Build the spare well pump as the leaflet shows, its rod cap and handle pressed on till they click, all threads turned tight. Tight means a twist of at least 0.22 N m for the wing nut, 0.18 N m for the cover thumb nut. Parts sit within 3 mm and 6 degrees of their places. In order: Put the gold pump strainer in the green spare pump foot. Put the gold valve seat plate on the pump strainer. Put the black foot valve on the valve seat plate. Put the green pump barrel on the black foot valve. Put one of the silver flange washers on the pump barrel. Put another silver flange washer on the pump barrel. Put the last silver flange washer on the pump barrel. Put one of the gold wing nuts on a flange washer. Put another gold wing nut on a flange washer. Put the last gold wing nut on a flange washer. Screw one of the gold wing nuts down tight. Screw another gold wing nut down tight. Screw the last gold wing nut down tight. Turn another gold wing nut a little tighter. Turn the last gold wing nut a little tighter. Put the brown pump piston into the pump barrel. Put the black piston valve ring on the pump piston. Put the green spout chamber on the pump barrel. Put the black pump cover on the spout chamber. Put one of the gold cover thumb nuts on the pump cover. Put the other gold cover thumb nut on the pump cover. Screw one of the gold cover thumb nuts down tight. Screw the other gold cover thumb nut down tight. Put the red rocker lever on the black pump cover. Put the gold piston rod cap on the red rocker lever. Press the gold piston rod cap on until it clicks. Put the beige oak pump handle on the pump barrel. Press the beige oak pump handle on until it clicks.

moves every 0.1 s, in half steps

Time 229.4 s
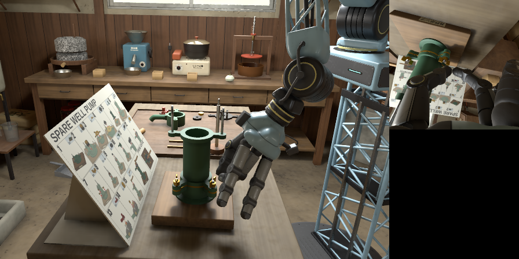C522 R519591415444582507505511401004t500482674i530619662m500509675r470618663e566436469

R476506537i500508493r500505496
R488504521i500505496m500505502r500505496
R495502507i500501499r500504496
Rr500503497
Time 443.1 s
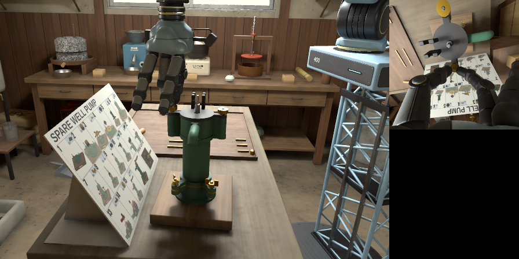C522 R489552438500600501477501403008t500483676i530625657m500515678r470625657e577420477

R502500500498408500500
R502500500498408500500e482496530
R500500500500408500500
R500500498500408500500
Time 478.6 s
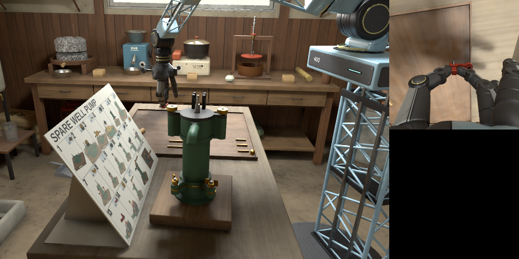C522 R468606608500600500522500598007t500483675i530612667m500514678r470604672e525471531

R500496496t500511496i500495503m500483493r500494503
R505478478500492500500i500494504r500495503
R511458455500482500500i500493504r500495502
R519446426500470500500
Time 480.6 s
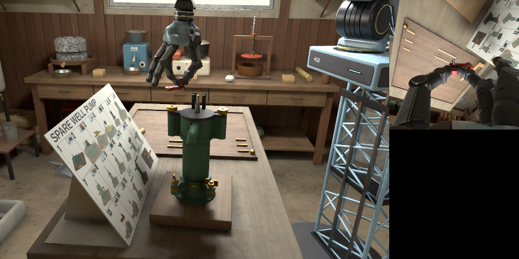C522 R492555503495600497411494454007t500484675i530596676m500514678r470595676e580407499

R527446386498426500500
R525446384498428500500
R525446384496432500500e533484496
R525448384496438500500
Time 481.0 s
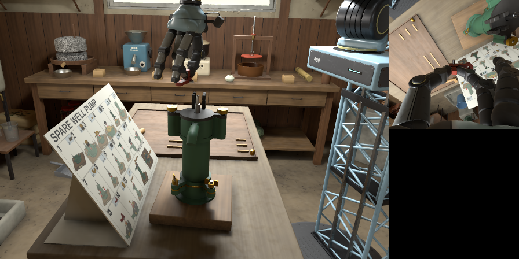C522 R498543478497600494449493415007t500484675i530596676m500514678r470595676e588402499

R527452384496444500500
R527462384498450500500
R525476392498460500500
R519508422498476498500
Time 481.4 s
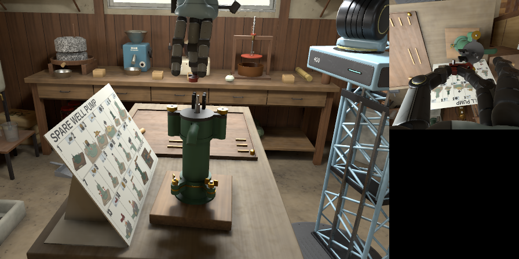C522 R504535453500600492484492402007t500484675i530596676m500514678r470595676e592402496

R511532455
R502530482
R501514494
hold
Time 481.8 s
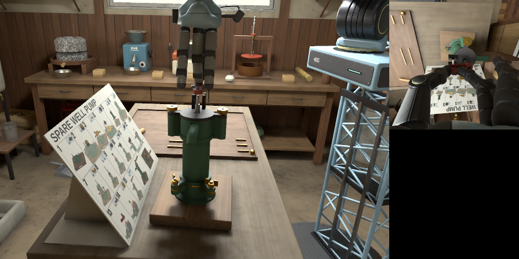C522 R505540447501600492488492401007t500484675i530596676m500514678r470595676e589404492

R500500500
hold
R500500500
hold
hold
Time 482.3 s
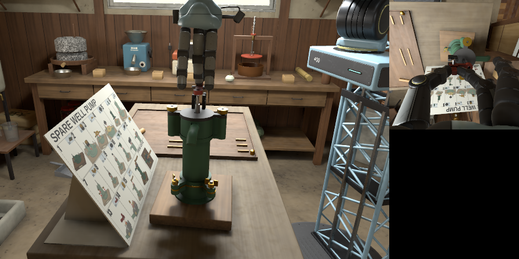C522 R505541446501600492488492401007t500484675i530596676m500514678r470595676e589405492

R500502502496500500500
R500504502
R500504502496502500500
R498504500
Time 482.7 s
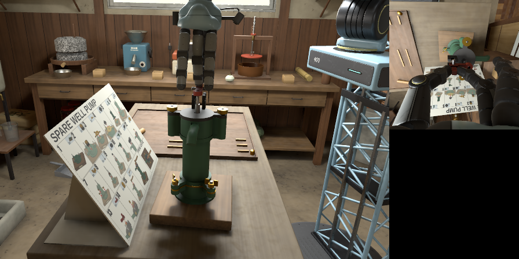C522 R505541447501599489487490401007t500484675i530596676m500514678r470595676e589405493

R498504500500500500500
R498504500
R500506500
R500508500
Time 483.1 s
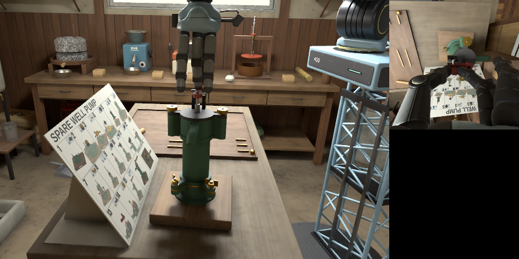C522 R505543446501599490487490401007t500484676i530596676m500514678r470595676e588405493

R500508500
R500508502
R500508502
R500508500
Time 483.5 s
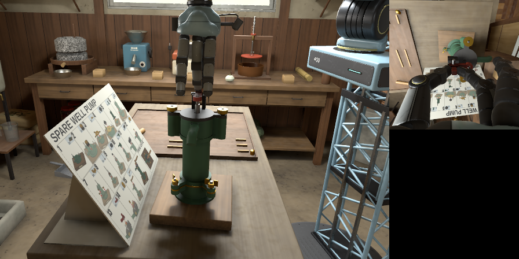C522 R505545447501599490487490401005t500484675i530596676m500513678r470595676e587406492

R500508500
R502510500
R502510500e501504490
R500508500
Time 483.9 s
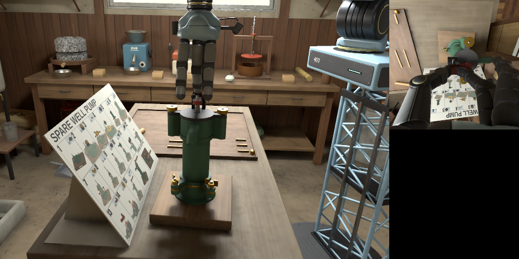C522 R505547446501599489487490401001t500486675i530596676m500510677r470595676e586407491

R500504500
hold
hold
hold
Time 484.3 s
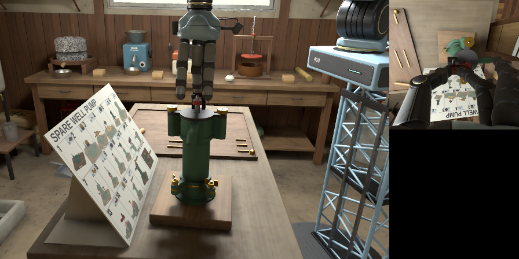C522 R505547446501599489487489401001t500486675i530596676m500511677r470595676e586407491

Rt500509497i500499500
hold
hold
R496502498t500509496
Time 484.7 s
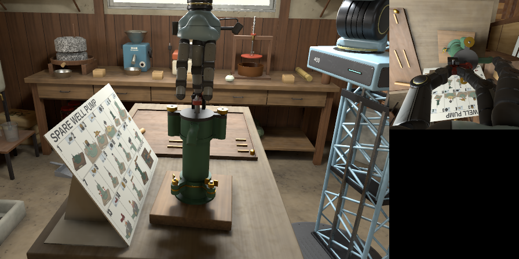C522 R505547446501599489487489401001t500487675i530595676m500511677r470595676e586407491

R496500498
R500502498
R502502498
R504502498
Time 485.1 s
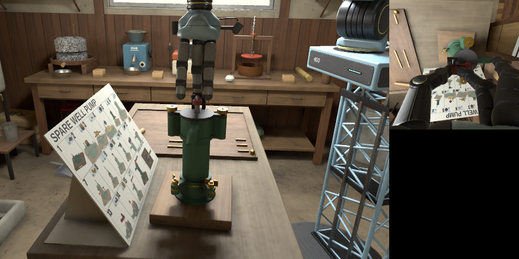C522 R505547446501599489487489401001t500486675i530595676m500511677r470595676e586407491

R504502500
R504502502
R500502504
R497502506
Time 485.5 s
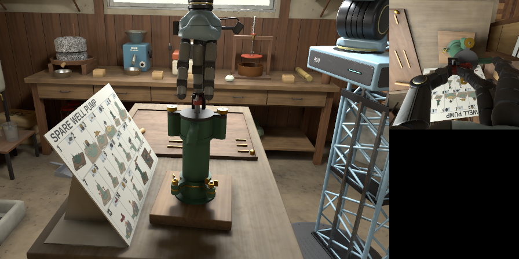C522 R505547447501599489487489401001t500487674i530595676m500511677r470595676e587406491

R496502504
R494502501
R494502499
R496502496
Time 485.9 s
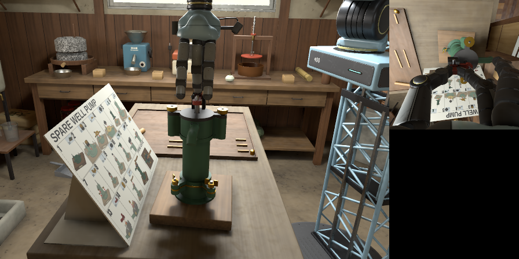C522 R505547447501599489487489401001t500488674i530595676m500512677r470595676e586407491

R498502498
R500504500
Rm500484493
R502504500
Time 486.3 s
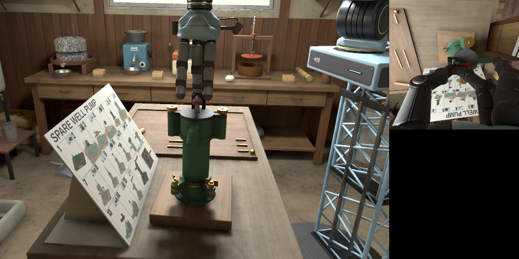C522 R505547447501599489487489401001t500487674i530595676m500511677r470595676e586407491

hold
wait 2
Rt500506498m500489496
R500504500t500502500m500497499
Rt500499500m500501500
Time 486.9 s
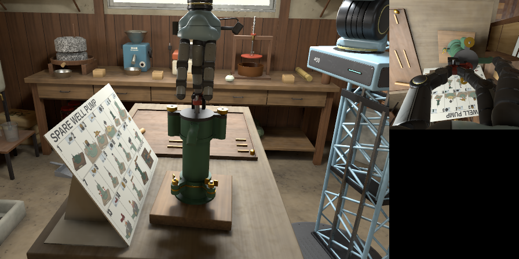C522 R505547447501599489487490401002t500487675i530595676m500512677r470595676e586407491

Rt500499500i500502499m500501500r500502499
Rt500498500m500501500
Rt500498500i500503498m500503500r500504498
Rt500495500m500506500r500503499
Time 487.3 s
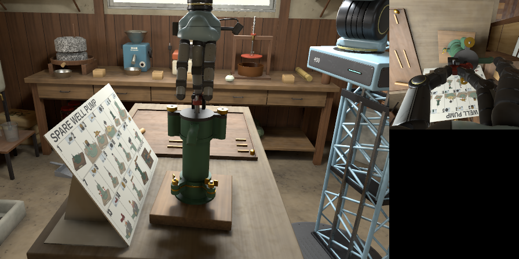C522 R505547447501599489487490401007t500484675i530597675m500514677r470598675e586407491

Rt500490501i500513493m500511501r500514493
Rt500489501i500519489m500510501r500516490
Rt500490501i500516490m500505501r500518487
R500496500t500497500i500513491m500501500r500514489
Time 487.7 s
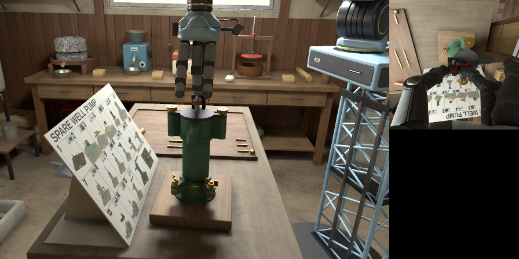C522 R505548447501599490487490401027t500473676i530615664m500524678r470616664e586407491

R500482500t500501500i500510493m500499500r500510492
R500474500i500508494r500506495
R500480502
hold
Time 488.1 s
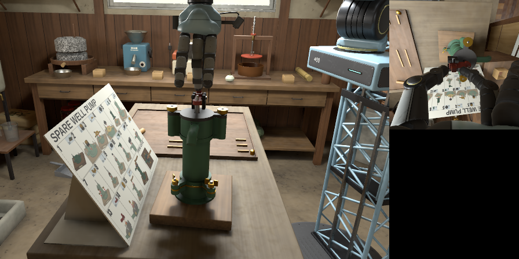C522 R505544447501599490487490401024t500475675i530625657m500523678r470624657e588405492

R498500500
hold
Rt500499501m500501501
Rt500489505m500511504
Rt500466507m500534506
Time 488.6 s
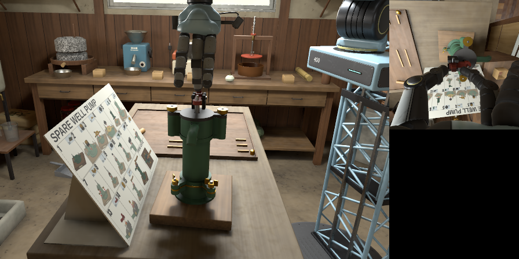C522 R505544447501599490487490401030t500473677i530625657m500526680r470624657e588406492

Rt500445503m500553502
Rt500447497m500551496
Rt500460492m500535493
Rt500481494m500517495
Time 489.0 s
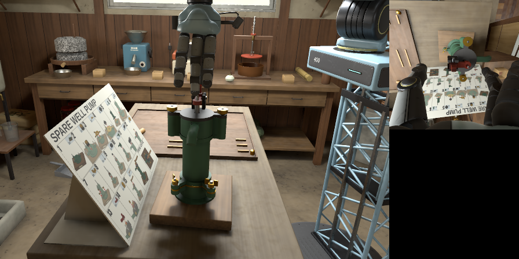C522 R505544447501599490487490401144t500416679i530625657m500584680r470624657e588406492

Rt500491496
hold
R504498502t500500499m500498500
R517496510t500504499m500494500
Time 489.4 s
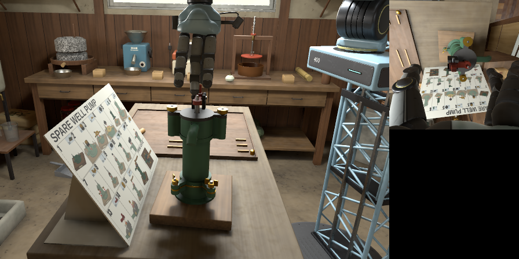C522 R505544447501599490487490401152t500409676i530625657m500589678r470624657e588405492

R532494518t500507500m500491500
R545502525502502500500t500509500m500490500
R557512531t500510500m500490500
R566522536502502500500t500509500m500490500
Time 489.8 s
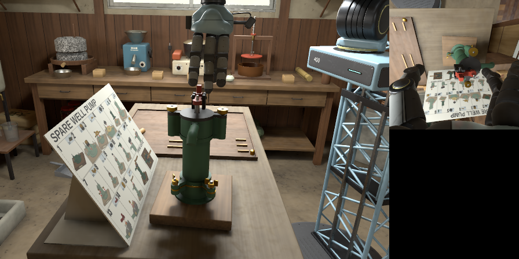C522 R514544452501600490486490401134t500419676i530625657m500576678r470624657e594401496

R572526539502504500500t500507500m500490500
R574530541502504500500t500506500m500490500
R574530541502504498500t500506500m500489500
R576532541504504498500t500507500m500489500
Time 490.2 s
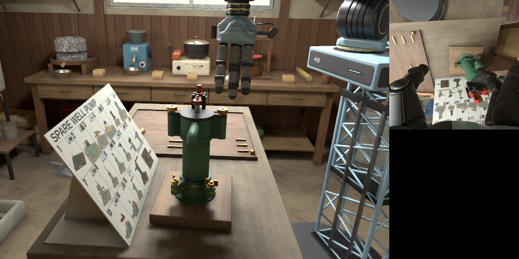C522 R530551460500600491483491402113t500428677i530625657m500564678r470624657e600397500

R574530541504504498500t500508499m500489500e530486505
R574530541504504498500t500508499m500489500
R572532540502504500500t500509499m500489498
R569536544502504500500t500509500m500489493
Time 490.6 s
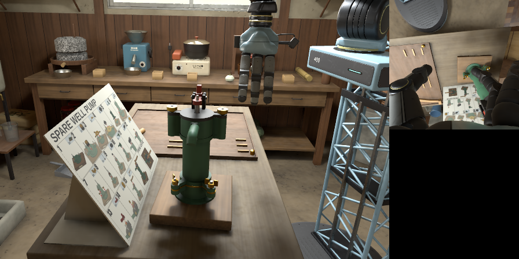C522 R547558469500600493480493402090t500437676i530625657m500550678r470624657e606394502

R565538550504504498500t500509500m500489488
R556544553504504498500t500510500m500490485
R544550557504506498500t500509500m500490489
R529554562t500510496m500490494
